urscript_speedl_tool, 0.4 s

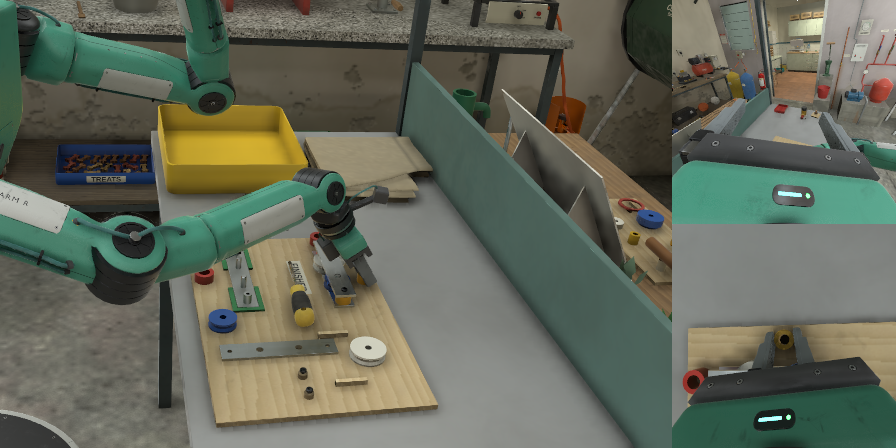R 140 799 1296, 49 85 19, 36 -1 -93, 27. L -110 287 1313, 58 7 -81, -80 22 -56, 110. Camera 1665, 5 48 88, 99 -11 0

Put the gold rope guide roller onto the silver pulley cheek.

speedl(in_tool([0.014, 0.000, -0.021, 0.00, 0.00, 0.00]), a=5) # right
rq_move(255) # right
speedl(in_tool([0.000, 0.000, 0.000, 0.00, 0.00, 0.00]), a=5) # left
rq_move(0) # left
